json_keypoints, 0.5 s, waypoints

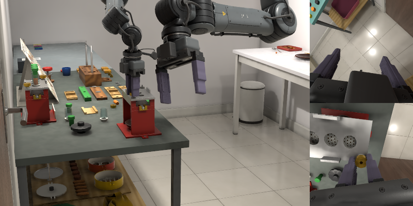R 312 -108 173, 0 0 -100, -1 100 0, 25. L 527 494 327, 18 44 -88, 29 -88 -38, 94. Base. Camera 1136 1326 593, -52 -81 -27, -84 54 0
{"right": {"points": [311.4, -108.0, 292.7, 312.2, -130.5, 172.6, 311.7, -85.4, 172.7]}, "left": {"points": [505.9, 441.3, 433.3, 544.1, 443.6, 306.1, 510.5, 543.8, 348.9]}, "base": [0.0, 0.0, 0.000]}

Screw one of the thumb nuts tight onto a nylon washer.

{"right": {"points": [310.9, -108.8, 292.6, 308.8, -138.7, 172.6, 313.9, -78.8, 172.7]}, "left": {"points": [505.9, 440.4, 433.2, 544.0, 442.6, 306.0, 510.5, 542.9, 348.7]}}
